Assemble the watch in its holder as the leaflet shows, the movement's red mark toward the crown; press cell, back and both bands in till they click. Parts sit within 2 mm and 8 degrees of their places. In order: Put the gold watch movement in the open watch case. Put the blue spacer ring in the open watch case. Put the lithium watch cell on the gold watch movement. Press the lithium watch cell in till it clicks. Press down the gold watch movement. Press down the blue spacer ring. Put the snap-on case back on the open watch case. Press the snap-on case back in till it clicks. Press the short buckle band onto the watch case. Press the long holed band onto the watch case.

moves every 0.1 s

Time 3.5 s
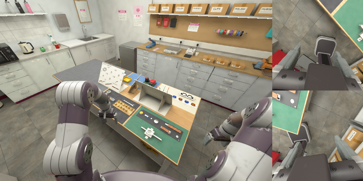C539 R615656317500600500600500493094e580548285 L453659358499600500600501492094e454551310

R499499499 L499499499
B502499495
B506495482
B511490464
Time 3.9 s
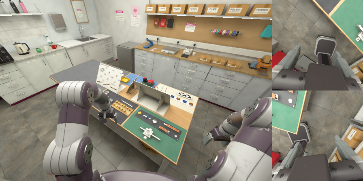C539 R615655318500600500600500493094e580548286 L453659358500600500600500492094e454551310

B516486449
B520483439
B522481433
B521482434
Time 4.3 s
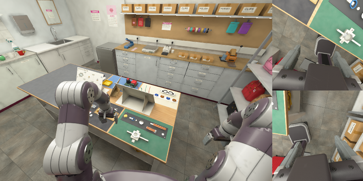C539 R615656317500600500600500493094e578548285 L453659358499600500600501492094e451551308

L500499498 B519484440
B515487452
B510491468
B505496486
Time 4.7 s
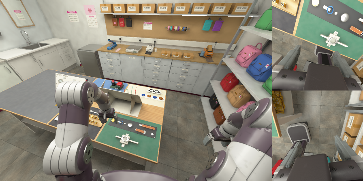C539 R614656317499600500600501493094e578547284 L452659357499600500600501492094e452551309

hold
R497498499
hold
hold
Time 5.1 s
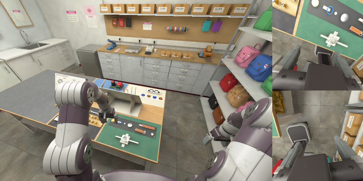C539 R615655317500600500600500493094e581548285 L453659358499600500600501492094e455551311

hold
L499505506500505500460
L496511515500511500460
L493520526500518500467
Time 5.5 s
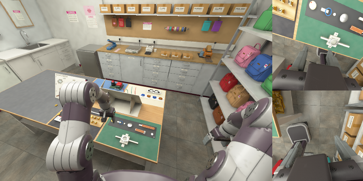C539 R615656317500600500600500493094e580548285 L452662362499600500598501482054e453554314

L491527535500525500500
L490531540501529500500
L490532541501530499500
L490532542501530499500
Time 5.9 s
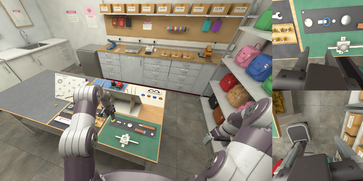C539 R615656317500600500600500493094e580548284 L448675379500600499582499443047e451569327

L491532541501529500500
L491530537502529500500
L492528531502530500500
L495524520502530500500
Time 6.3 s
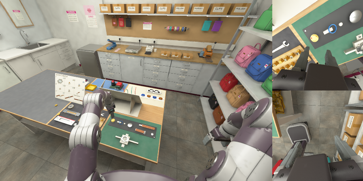C539 R615656317500600500600500493094e580547284 L445686393500600499556499417047e449588338

L497520511502529500500
L498518505502526500500
L499518501501521500500
L500517499501513500500
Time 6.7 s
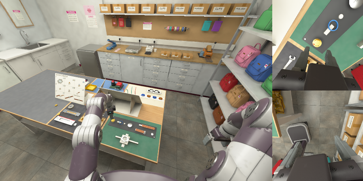C539 R615656317500600500600500493094e580547284 L445695396500600499521499402047e449598340

L500515499
L500509499501501500500
hold
L499499499
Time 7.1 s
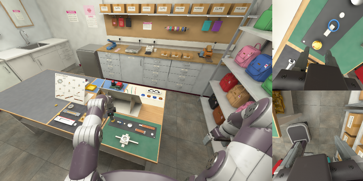C539 R615656317500600500600500493094e580547284 L445699396500600500516500401047e449601341

hold
hold
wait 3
L500498498
hold
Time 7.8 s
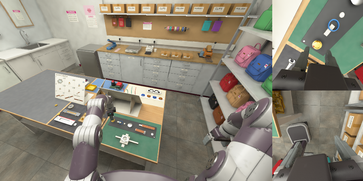C539 R615656317500600500600500493094e580548284 L445699396500600500516500401047e449600341

hold
hold
L499508500500500500493
L499517500
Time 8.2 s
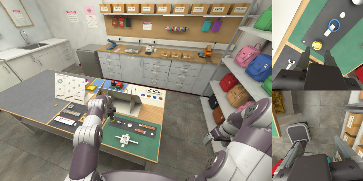C539 R615656317500600500600500493094e580547284 L445700396500600500516500401042e449601341

L499521500
L499518500
L499514499
L499510499
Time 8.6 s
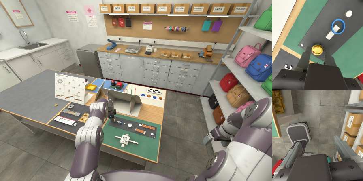C539 R615656317500600500600500493094e580547284 L444709396500600500516500401040e449609342

L500506499
hold
L500500499
L499500499500500500461
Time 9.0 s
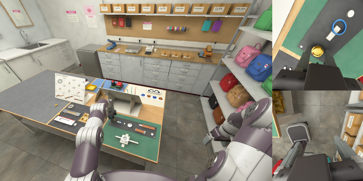C539 R615656317500600500600500493094e580547284 L445710397500600500516500401039e449610342

L499499499
hold
hold
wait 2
L500489499
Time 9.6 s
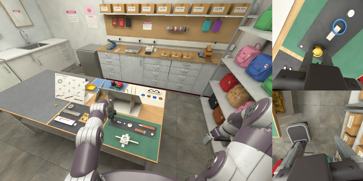C539 R615656317500600500600500493094e580547284 L444710397500600500516500401028e449611342

L500478498500498500500
L503468495500487500500
L508466488499474500500
L516474476499459500500
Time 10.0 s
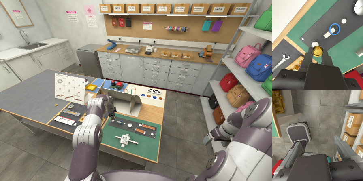C539 R615656317500600500600500493094e580547284 L447698394499600501541501409028e450598340

L524487464499448500500
L529495457499444500500
L531498455499443499500
L531499454499442499500
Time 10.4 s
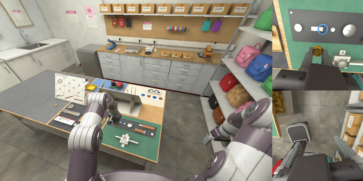C539 R615656317500600500600500493094e580548284 L459696376500600501595501468028e456584335

L531499454499442500500
L531499454499442500500
L530499455500444499500
L527500460500448499500
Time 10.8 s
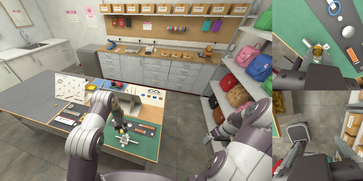C539 R615656317500600500600500493094e580548285 L470696360499600501592500539028e465577329

L522502466499456499500
L514506479499472499500
L506509490500487500500
L501506497500496500500
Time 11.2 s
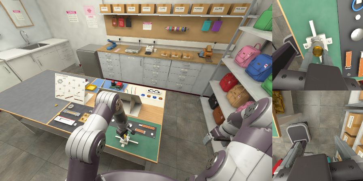C539 R615656317500600500600500493094e580548285 L477699350499600500566500575028e471576327

hold
L499500499
hold
hold
hold
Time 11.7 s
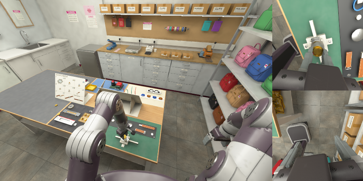C539 R615656317500600500600500493094e580548285 L477699350500600500566500575028e471577327

L500507498497499500500
L500514498495499501500
L500515498495500501500
L500511499496500501500
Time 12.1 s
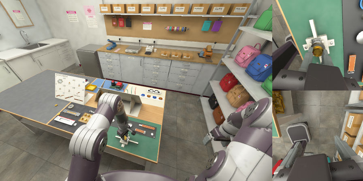C539 R615656317500600500600500493094e580548285 L477703350499600495565505576028e472582329

hold
L499501498
hold
hold
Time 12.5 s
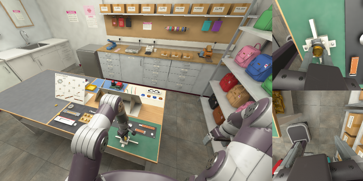C539 R615656317500600500600500493094e580548285 L478705350498600492565507575028e472583330

hold
L499501500
L499502500
L499502500
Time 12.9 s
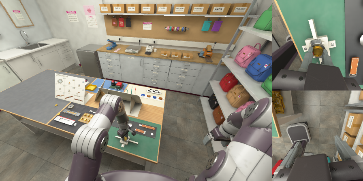C539 R615656317500600500600500493094e580548285 L478706350498600492565507575028e472584330

L499501500501500500500
L499500499505500499500
L499500499508500498500
hold
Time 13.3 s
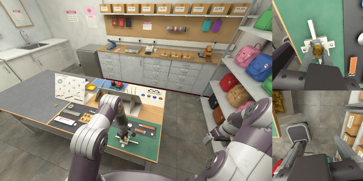C539 R615656317500600500600500493094e580548285 L478706350500600499565501576028e472583330

hold
hold
hold
hold
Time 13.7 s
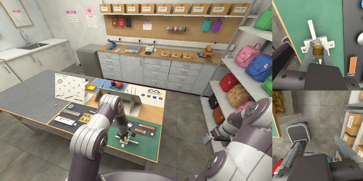C539 R615656317500600500600500493094e580548285 L478706350500600500565500576028e472583329

L500501499
L500502498500500500518
hold
hold
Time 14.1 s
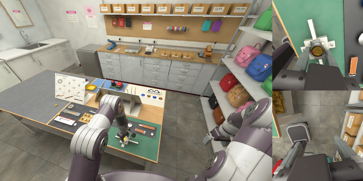C539 R615656317500600500600500493094e580548285 L478707350500600500565501576046e472584330

L499499500
hold
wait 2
L499492500
L498485504
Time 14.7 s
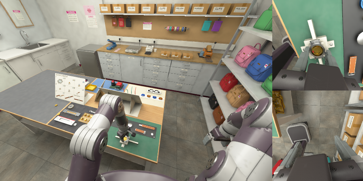C539 R615656317500600500600500493094e580548285 L478705350500600500565501576046e472583329

L494485517
L489489530500500500506
L485494542
L484498548
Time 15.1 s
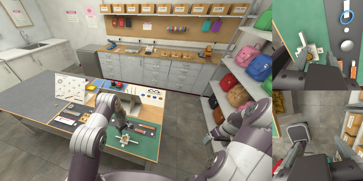C539 R615656317500600500600500493094e580548285 L474701362500600499565501576052e468582332

L484500550
L484500549501500499500
L485499545
L487500539
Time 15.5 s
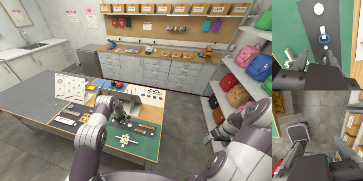C539 R615656317500600500600500493094e580548284 L467701385500600499565500576052e462592337

L491505525
L495508511
L498506503
hold
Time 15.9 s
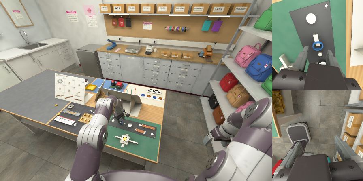C539 R615656317500600500600500493094e580547284 L465704390500600500565500576052e461599340

hold
hold
L500503499502500505494
L501507499504500511500
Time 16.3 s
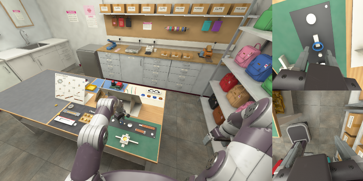C539 R615656317500600500600500493094e580548284 L466705390495600502565502576046e462599340

L501509499505500514500
L501508498505500515500
L500508499505500514500
L498508500505501511500
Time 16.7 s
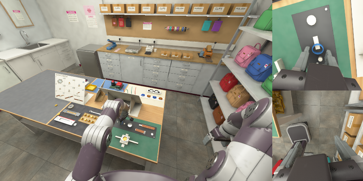C539 R615656317500600500600500493094e580547284 L466708390476597509564509576046e469602339

L497508500503501506500
L497507499501500503500
L498504500
L499502500
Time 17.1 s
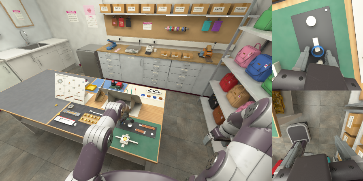C539 R615656317500600500600500493094e580548284 L465711390472595510564511576046e471605339

L499500499
hold
hold
L499499499500500499460
